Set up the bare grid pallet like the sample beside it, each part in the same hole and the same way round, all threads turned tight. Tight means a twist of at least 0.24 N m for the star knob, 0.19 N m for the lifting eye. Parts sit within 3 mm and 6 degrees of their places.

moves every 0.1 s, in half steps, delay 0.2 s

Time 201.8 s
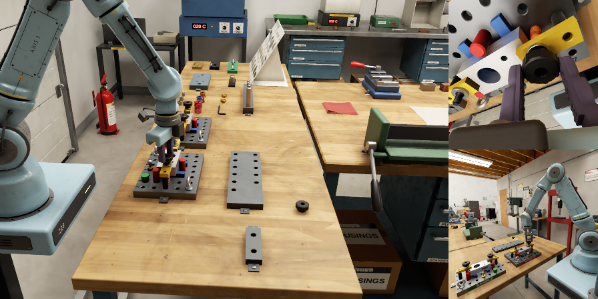C527 R464628492500600502451501413033e416513478

R506500481499614501500
R502500480500614503500
R499500480500614503500
R494500480500616503500
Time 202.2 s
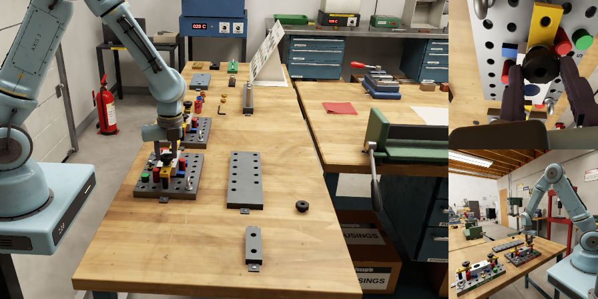C527 R467629489501600502400501491033e415515485

R492500482499614501500
R488500483500616503500
R487500488500606503500
R491500492500568503500
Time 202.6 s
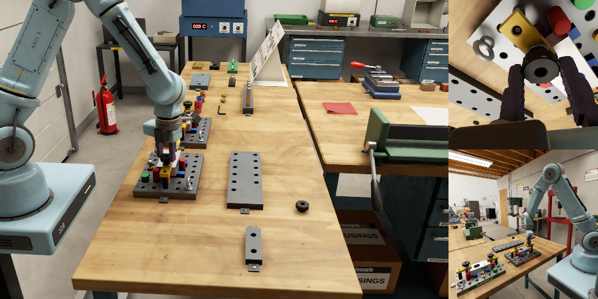C527 R466629486501600502422500562033e413515490

R496500496
hold
R498500496500500500500
hold
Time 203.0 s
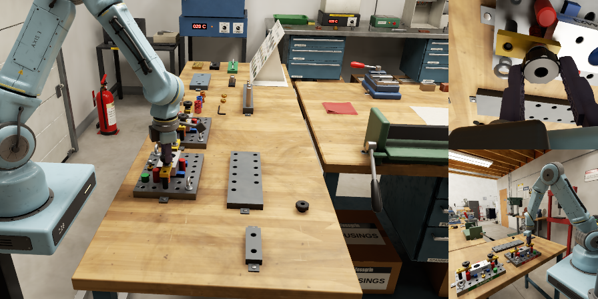C527 R464629485500600501462499592033e411517495

hold
R500500494501492501510
R504500493501480501508
R508500497499444501500
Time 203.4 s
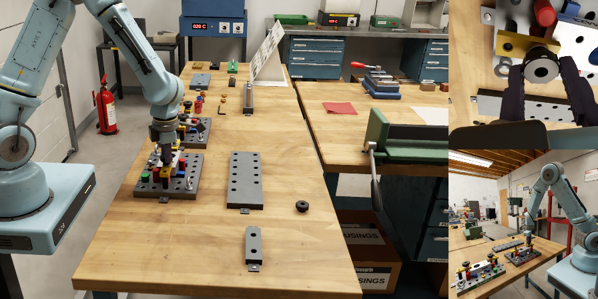C527 R464629485501600501463499593033e411517495

R512500508500406500500
R513500515500388500500
R510500515500386500500
R506500520500388497500
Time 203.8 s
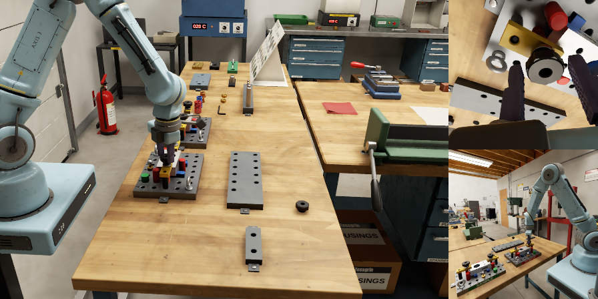C527 R466629485500600501430499571041e413516491

R503500520501386499500
R498500517500386500500
R495500517499386499500
R489500517500386497500
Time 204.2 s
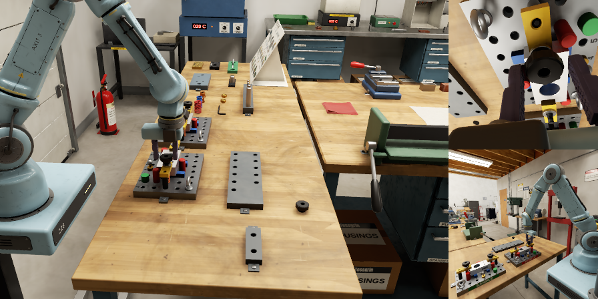C527 R467629489500600502400500494041e416515485

R486500515500386500500
R485500510500388500500
R483500509500388500500
R480500503501386499500
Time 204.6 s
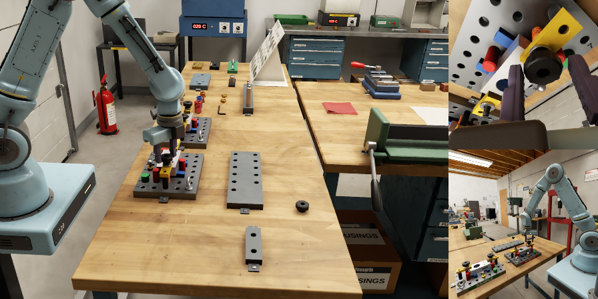C527 R466629492500600501439501420041e416514479

R480500501500388497500
R481500496499388499500
R483500492499388499500
R485500486500388500500
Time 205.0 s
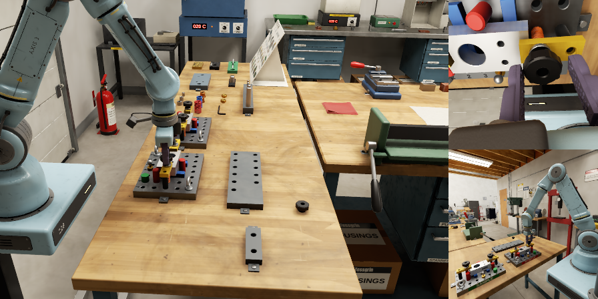C527 R462629493500600502520502402041e416513472

R487500485501388499500
R491500483501388499500
R495500482500386500500
R499500480499386499500
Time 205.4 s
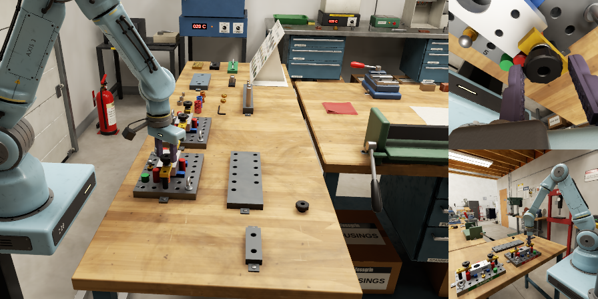C527 R458629491500600501586501449041e417512465

R504500481500386497500
R505500483501386499500
R509502484500386500500
R515502490500386500500
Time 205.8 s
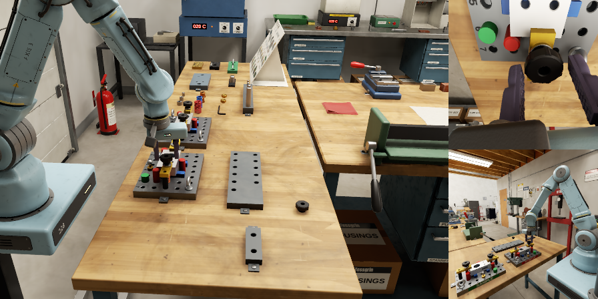C527 R458628486500600501591499541041e419513455

R517500494501394499500
R511500497501434499500
hold
hold
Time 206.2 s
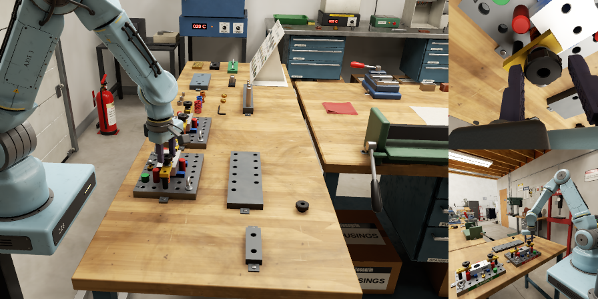C527 R461629484500600501541499591041e422515448

hold
R500500500500506500460
R497500503500518500500
R493500504499556501500
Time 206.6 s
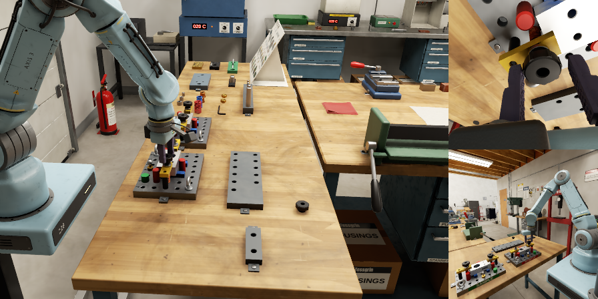C527 R461629484500600502532498595041e423515447

R488500507499594501500
R488500510499610501500
R491500513500614503500
R493500516500612503500
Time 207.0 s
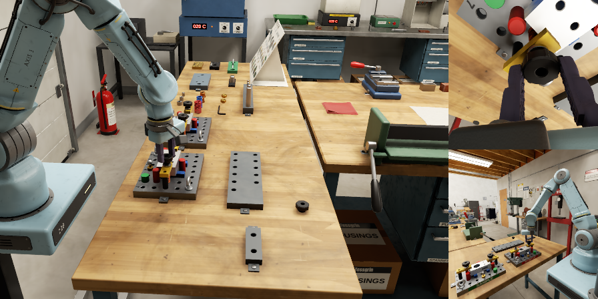C527 R460629485500600501565499576033e421514452

R496500516500614503500
R501500517499614501500
R505500515500614503500
R508498515500612503500
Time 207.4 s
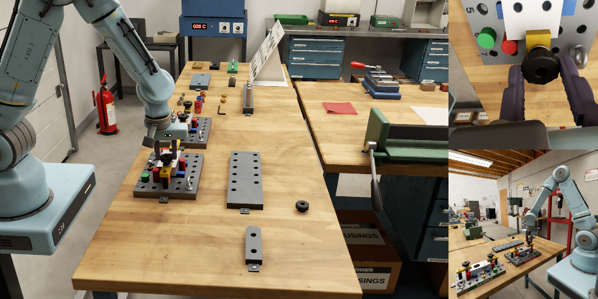C527 R459629489501600501599500490033e418512462

R510498512500612503500
R513498509501616501500
R516500507501614501500
R517500502501614501500
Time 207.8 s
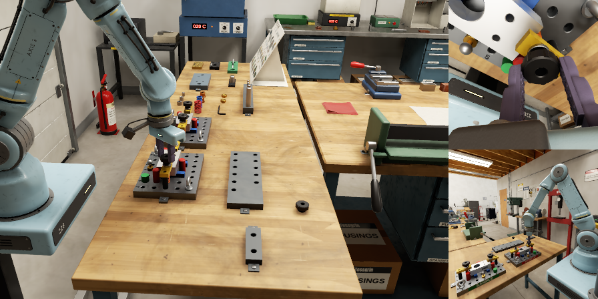C527 R460629492500600501559500419033e417512470

R517500499501614501500
R517500497501614501500
R517500494501614501500
R515500490501612501500
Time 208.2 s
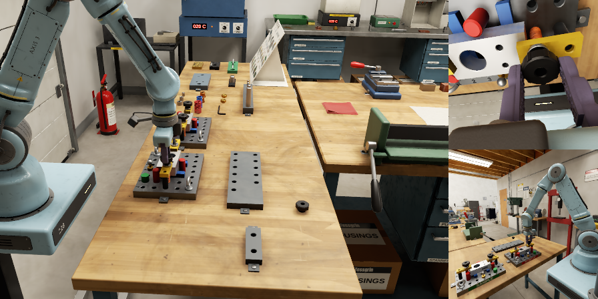C527 R463629493500600501489501401033e417513475

R514500485500616500500
R511500483500614500500
R506500481500614500500
R502500480499612501500
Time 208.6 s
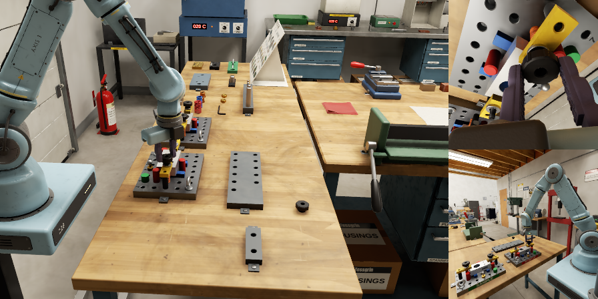C527 R466629491500600501412501453033e416514482

R499500480499614501500
R495500482499614501500
R492500482500612503500
R488500483501614501500
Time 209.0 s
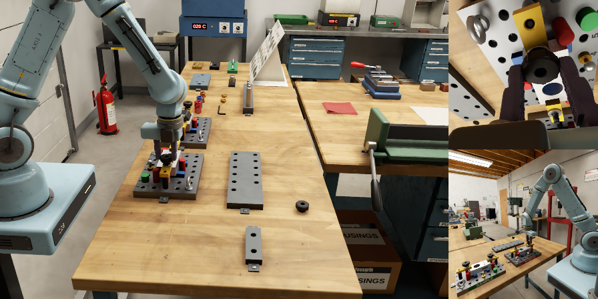C527 R467629488500600501403500525033e415515487

R487498488500604503500
R491498492500566503500
hold
R498498496500504500500
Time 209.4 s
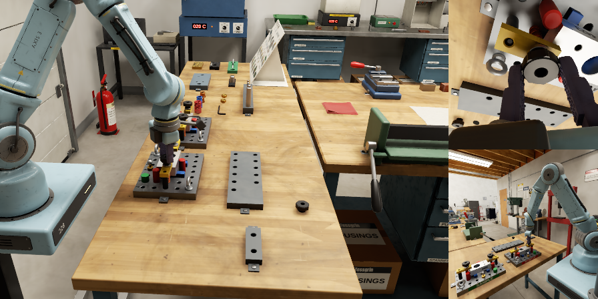C527 R465629485500600501453499588033e412517494

hold
hold
R503498494500492500510
R504498493500480500508
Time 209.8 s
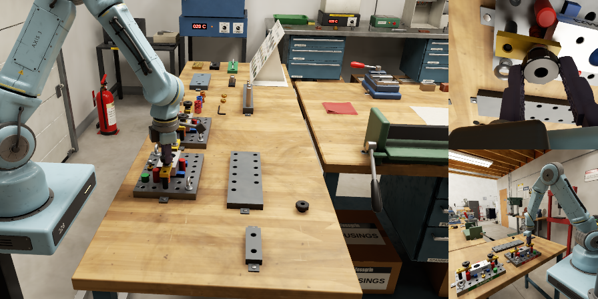C527 R464629485500600501463499593033e412517495

R508500497500444500500
R512502508500406500500
R513500515500388500500
R510500515500388500500
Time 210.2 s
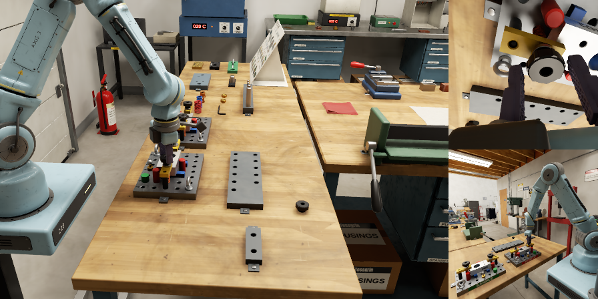C527 R465629484501600501446499584041e413516493

R505500518500388500500
R503500520500386500500
R498500520499384499500
R494500519499388499500
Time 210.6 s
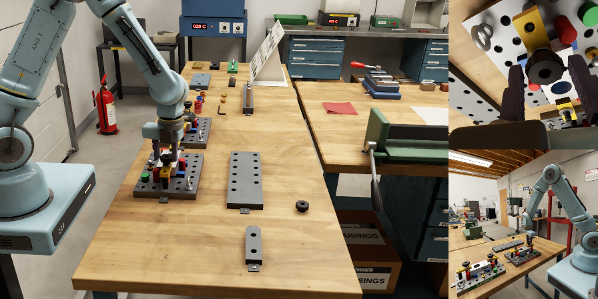C527 R467629487500600501401500516041e415515486

R489500517500386500500
R486500515500386500500
R485500510500386500500
R482500508500386500500
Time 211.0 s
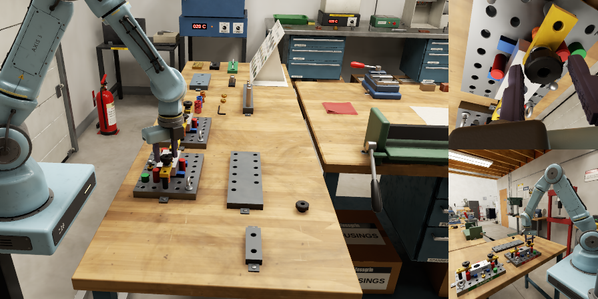C527 R466629492500600501423501436041e417514480

R483500503501388499500
R482500499501388499500
R481500496499386499500
R483500492499386499500
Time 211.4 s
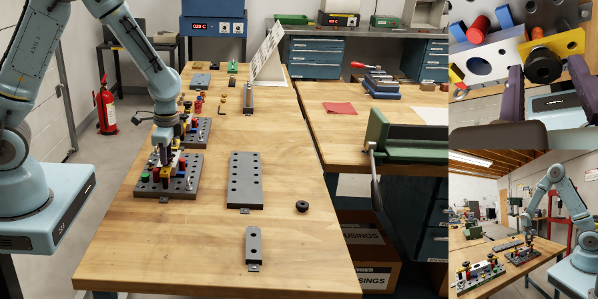C527 R463629493500600501498501400041e417513474

R484500488500386500500
R487500485500388500500
R491500483501388499500
R494500483501386499500
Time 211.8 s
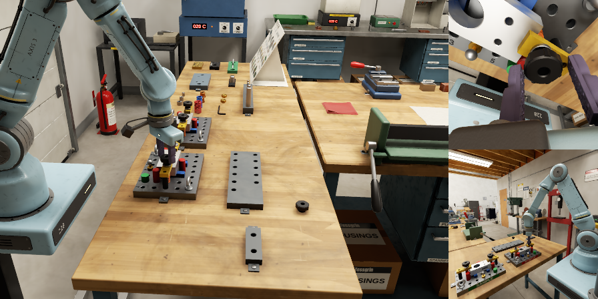C527 R459629491500600501574501433041e417512467

R499500480500388500500
R504500481499388499500
R506500481501386499500
R509500484501386499500
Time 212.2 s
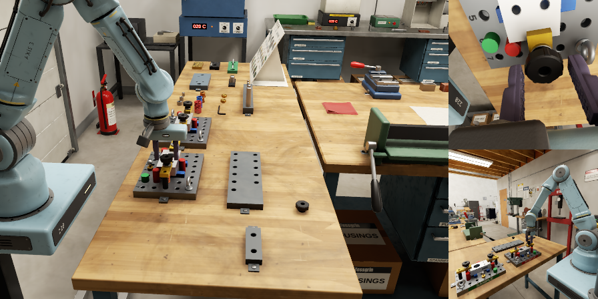C527 R458629488500600501599500510041e418512459

R515502490500388500500
R517502494499394499500
R513500498501434499500
hold
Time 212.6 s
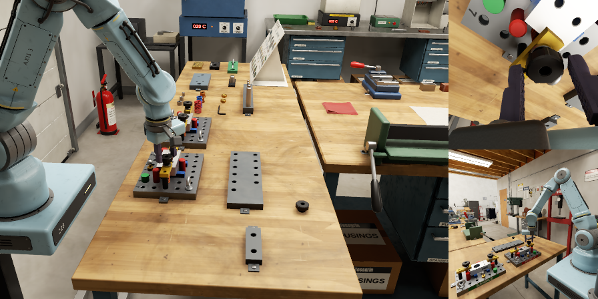C527 R460629485500600501558499582041e421514450

R500500500500496500500
hold
hold
R499500501500508500460
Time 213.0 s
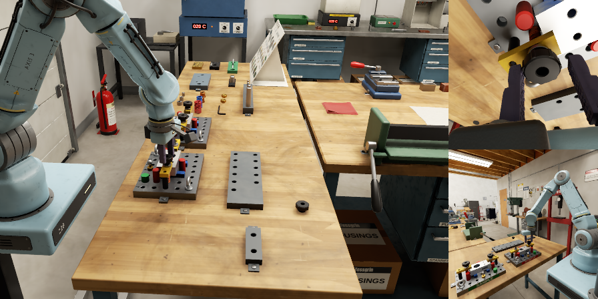C527 R461629484500600501531499595041e423516447

R497500503500520500500
R492500506500556500500
R488500507500592503500
R486500512500610503500
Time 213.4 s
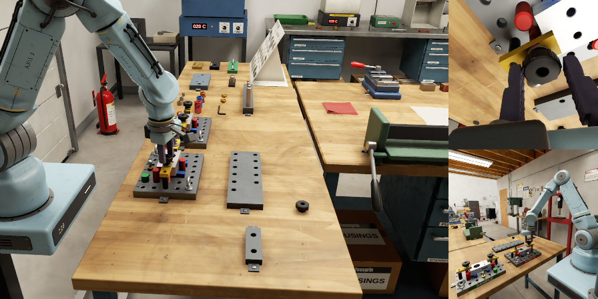C527 R461629484500600501537499593033e423515448

R489500515499614501500
R493500516499616501500
R496500516500616503500
R501500517500614503500
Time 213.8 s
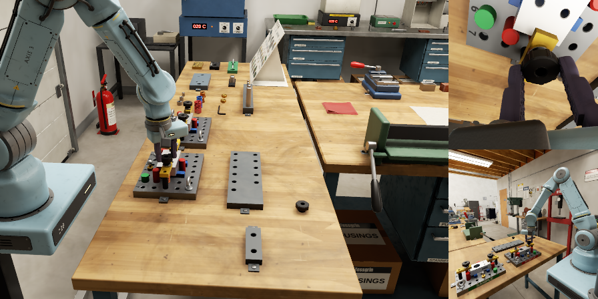C527 R459629487500600501590499543033e420513456

R503500517500614503500
R508500515501614501500
R510500512501612501500
R513500509501614501500
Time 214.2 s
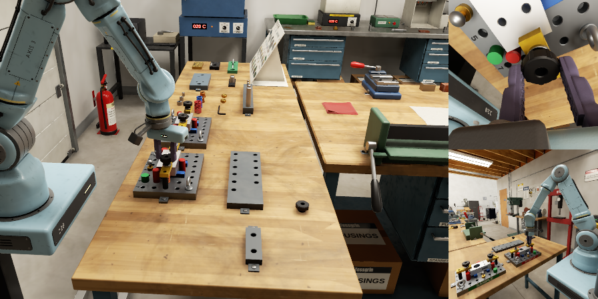C527 R459629490500600501591500459033e418512464

R514500508501614501500
R516500504501614501500
R517500499501612501500
R517500497501614501500
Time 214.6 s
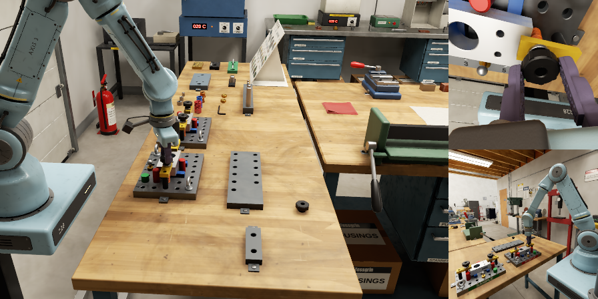C527 R461629492501600501529500404033e417513472

R515500492501616501500
R514500488501614501500
R512500487501612501500
R509500484500612500500
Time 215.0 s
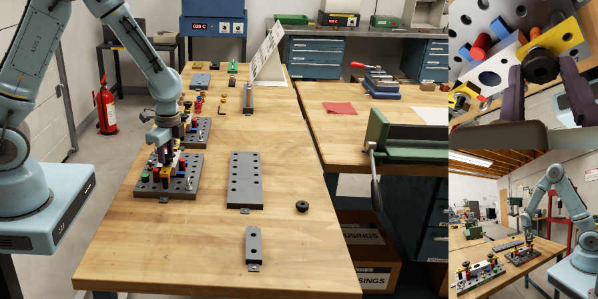C527 R465629492500600501448501415033e417514478

R506500481500612500500
R502500480500612500500
R499500480499614501500
R495500482499612501500
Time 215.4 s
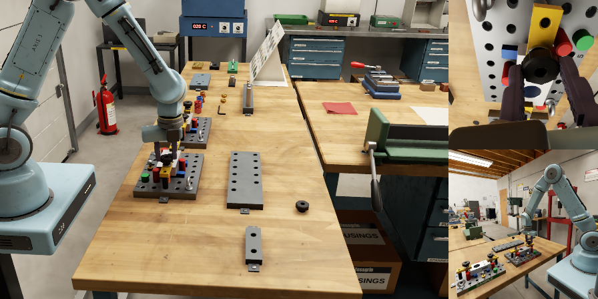C527 R467629490500600501402500482033e416515484

R491500483499612501500
R487500485500612503500
R487500488501604501500
R490498493501566501500
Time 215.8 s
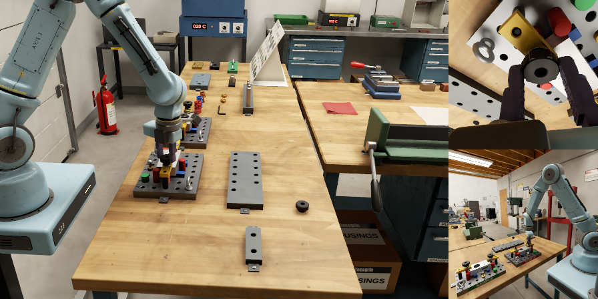C527 R466629486501600501422500563033e414516491

hold
R497498497
hold
R498498496500498500510
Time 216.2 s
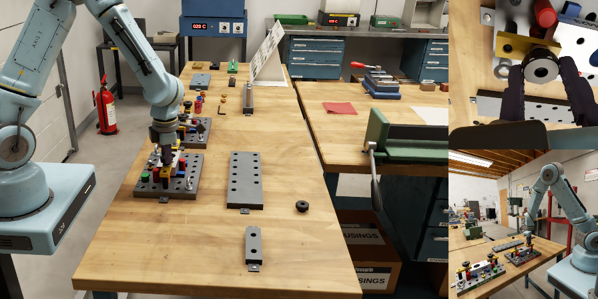C527 R464629485501600501462499593033e412517495

R500498494500494500508
R503500494500482503500
R510502501500444503500
R513502509500406500500
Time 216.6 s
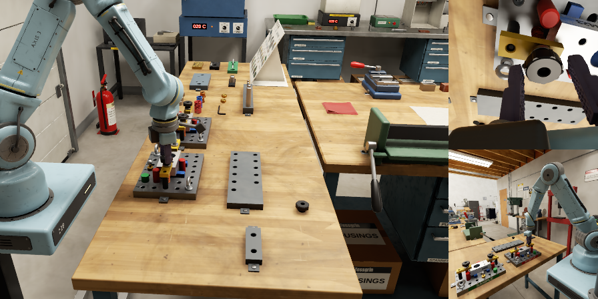C527 R464629484501600501460499591041e412517495

R512500514501388499500
R509500517500388500500
R508498518500386500500
R503500520500386500500
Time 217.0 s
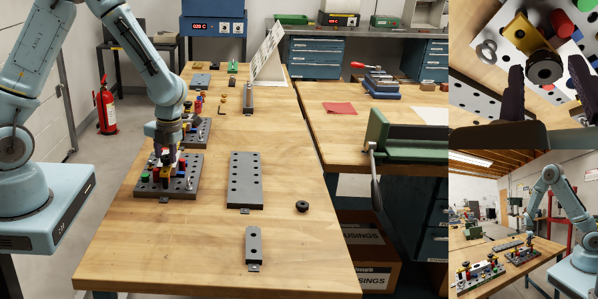C527 R467629486500600501411499545041e414516489

R499500518501388499500
R494500519501388499500
R489500517499386499500
R486500515499388499500
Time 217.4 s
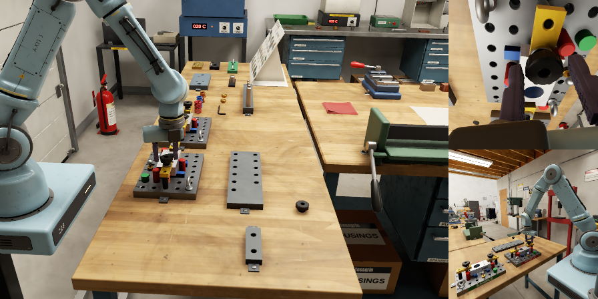C527 R467629490500600502407501463041e416515483

R485500510500388500500
R483500506500386500500
R482500505501388499500
R480500501501388499500
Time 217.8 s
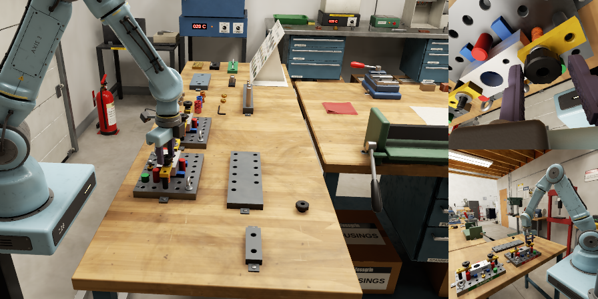C527 R464629493500600501477501403041e417513476

R483500495499388499500
R483500492499388499500
R483500489500388500500
R487500485500386500500
